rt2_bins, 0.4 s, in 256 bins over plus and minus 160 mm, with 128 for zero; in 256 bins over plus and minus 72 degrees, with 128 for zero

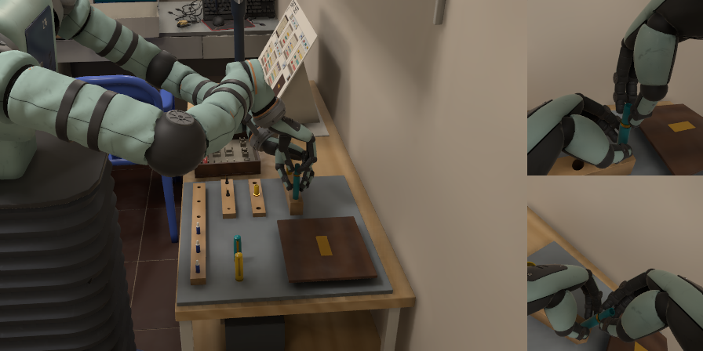R 551 -60 109, -1 -1 -100, 99 -16 -1, 6, tips 12 30 104, 21 51 106, 5 46 104. L 551 -55 67, -1 -82 -58, -100 1 0, 12, tips 12 -28 104, 21 -53 106, 5 -51 106. Base. Camera 391 -1082 661, 8 87 -48, 100 -9 0

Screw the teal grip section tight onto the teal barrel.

0 128 127 128 129 129 209 207 128 126 128 128 129 128 128 132 129 128 128 128 128 128 128 198 128 130 128 128 127 128 128 127 128 128 128 128
